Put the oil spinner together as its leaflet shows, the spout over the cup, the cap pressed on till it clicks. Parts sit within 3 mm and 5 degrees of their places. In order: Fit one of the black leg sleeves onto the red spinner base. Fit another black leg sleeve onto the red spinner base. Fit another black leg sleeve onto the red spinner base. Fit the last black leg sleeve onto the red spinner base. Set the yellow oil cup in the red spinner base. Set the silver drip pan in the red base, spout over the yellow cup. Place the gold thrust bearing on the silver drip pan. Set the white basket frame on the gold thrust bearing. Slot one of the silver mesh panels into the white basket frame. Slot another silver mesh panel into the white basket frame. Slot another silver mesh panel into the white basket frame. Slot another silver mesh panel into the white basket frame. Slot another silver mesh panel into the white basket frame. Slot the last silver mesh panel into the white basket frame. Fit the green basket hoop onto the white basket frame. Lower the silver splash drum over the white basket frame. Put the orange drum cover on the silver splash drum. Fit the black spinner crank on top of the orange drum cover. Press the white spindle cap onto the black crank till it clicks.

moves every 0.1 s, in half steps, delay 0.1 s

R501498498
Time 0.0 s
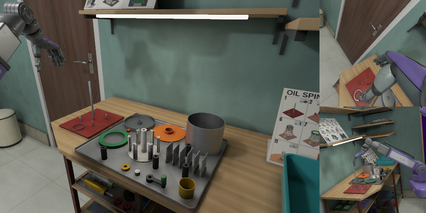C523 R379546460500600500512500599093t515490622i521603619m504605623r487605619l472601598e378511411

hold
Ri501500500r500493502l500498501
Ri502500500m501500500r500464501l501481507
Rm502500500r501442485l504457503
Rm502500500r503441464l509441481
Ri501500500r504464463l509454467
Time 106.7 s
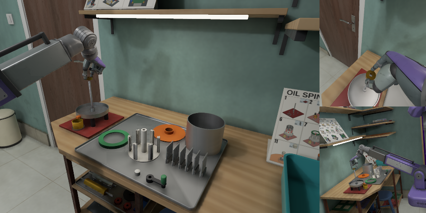C523 R416561477461591511536504593009t516526622i515568623m507532574r492530566l483531559e413525427

Ri500496499m500501504r500500503
hold
hold
hold
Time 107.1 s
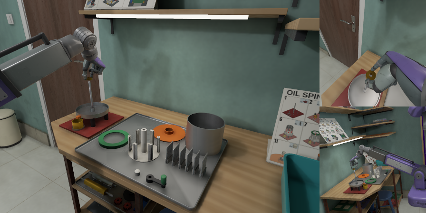C523 R416561477461591511536504593010t516526622i515568623m507533576r492529569l483530562e413525426

hold
R499498496
hold
R501496496t500506498m500500501r499500500l501501502
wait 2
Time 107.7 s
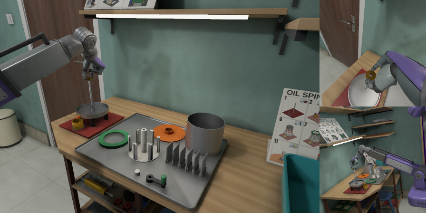C523 R416561477461591511536504593010t516526622i515568623m507533577r492530570l483531562e414525426

R499498497
R499500497501500498500
R499502496501500496500
R499506496
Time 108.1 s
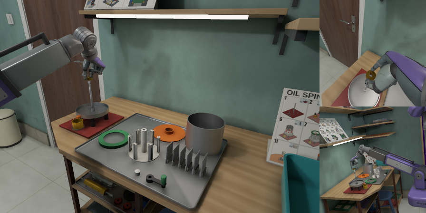C523 R416561477461591511536503593010t516526622i515568623m507533577r492530570l483531563e413525426

R499508496
R501510498
R501510498
R501510498
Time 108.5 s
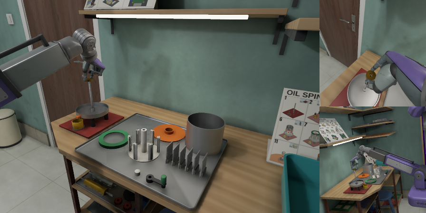C523 R416564476462592512536503593010t516526622i515568623m507533577r492530570l483531563e413527426

R501508498
R501506498
hold
hold
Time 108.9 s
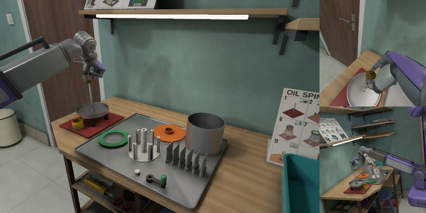C523 R416565477462592512536503593010t516526622i515568623m507533577r492530570l483531563e413529426

hold
R499508497501500498500
R499522497
R499540497
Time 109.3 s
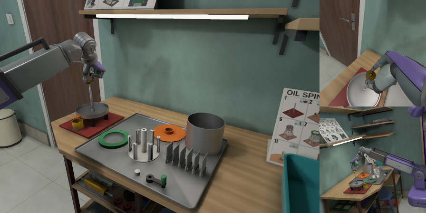C523 R416568476463592512536502593010t516526622i515568623m507533577r492530570l483531563e412531425

R501550498501500498500
R499558497
R499560497501500498500
R499562497501500498500r500500499
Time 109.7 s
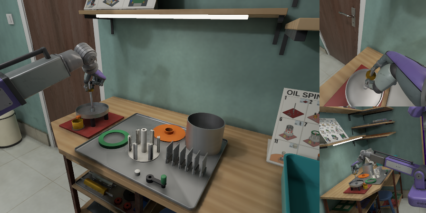C523 R416578476463592512536502593010t516526622i515568623m507533577r492530570l483531563e412540425

R501562498501500496500t500507498i501495499
R499560497t500508498i501494499m500500499r500500497l501500500
R499558497t500509498i501492499m500500497r500500496l501500498
R499552497499500497500t500510498i501491499m500499496l501500497
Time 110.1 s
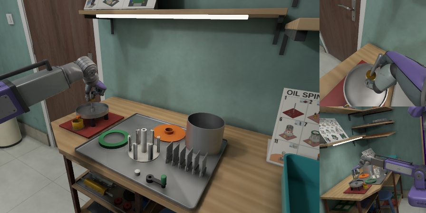C523 R416591476465593513536501593009t515527622i515568623m507533576r492530569l483531561e411551424

R501546498t500508498m500499496r500500496l501500497
R501528498t500509497r500500496
R501514498t501507498i501495499l501500500
Rt501506499i501497500m500500502r499500500l501500502
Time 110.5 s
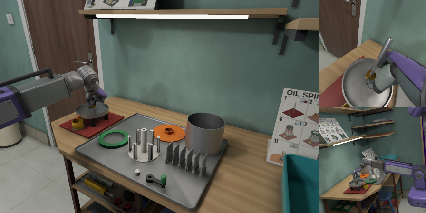C523 R416598477466593512536501593009t515526622i515567623m507533572r492530565l483531558e410556424

R499500497m500501503r499500502l501500504
Rm500501504r500500502
Ri500496499r500500501
R501498498
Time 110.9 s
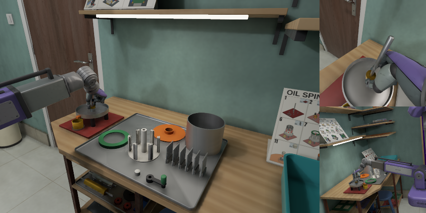C523 R416598476466593512536501593010t515526622i516569623m507533576r492530569l483530561e410556424

Rt500503499i500497499l500500501
Rt500499500i501499500m500500499l500500499
Ri501500500
Rt500499500
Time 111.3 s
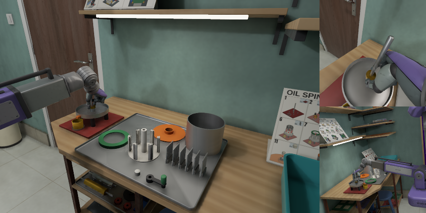C523 R416598476466593512536501593011t515525622i516569623m507534576r492530568l482530560e410556424

Rt500499500i500501500
R499496497t500498500
R499488497t500495500i500505500r500500501l500500501
R499478497i499505500m500500505r500500503l500501504
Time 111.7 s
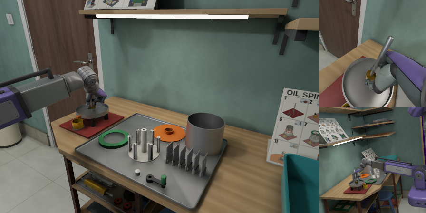C523 R416597476466593512536501593016t515522622i516573623m507534576r492529569l482530561e410556424

R501474498t500497500m499501507r500500505l500501505
R501474498m499502507r500500505l500501505
R501482498m500502506r499500504l500501504
Rm500501503r499501503
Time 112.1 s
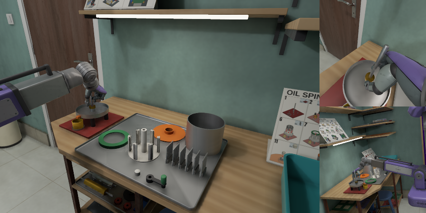C523 R416593476466593512536501593020t515520622i515575623m507535585r492530575l482532567e410552424

Rm500501503l500501502
Rr500501502l500501502
Rr500501502
hold
Rt500497501i500504500m500502504l501500502
Rt500488502i502514500m499511519
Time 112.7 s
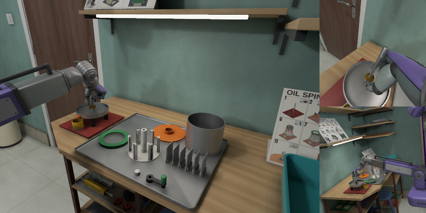C523 R416593476466593512536501593022t515519622i515576623m506536588r491531578l482533569e410552424

Rt500478501i505522498m497537533l500500501
Rt500477499i505522496m501556529l500500501
Rt500482498i502515496m504553515
Ri504507498m501533503
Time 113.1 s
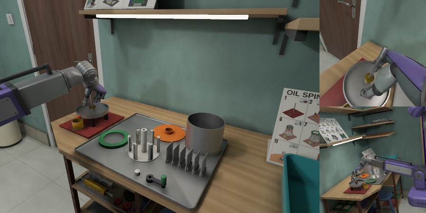C523 R416593476466593512536501593087t515494623i521601620m506590624r491531579l482532570e410552424

Ri502502499m500515499
Ri502500500
R501496498t500501500i501499501m499499500
R503490497t500505500i501496502m500494500
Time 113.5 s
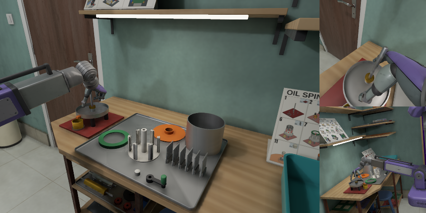C523 R416593476466593512536501593093t515490622i523603619m506604623r491531579l482532570e410552424

R511480493501500498500t500509500i500493502m500491500
R529472483499502496500t500510500i500491503m500489500
R551468471498506493500t500511500i500490502m500489500
R575476457497508490500t500511500i500492502m500489500
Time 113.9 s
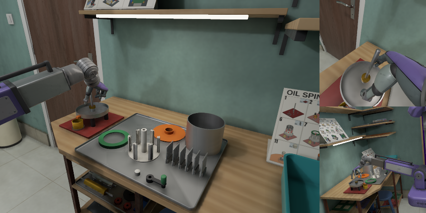C523 R421588474468594512537501593075t515502622i524593622m506591623r491531579l482532570e413548422

R590486443496508488500t500511500i500491501m500489500
R594494432494508487500t500509500i500491500m500489500
R593496423494508487500t500506500i500490500m500489500
R589494417495506485500t500505500i500490500m500495500
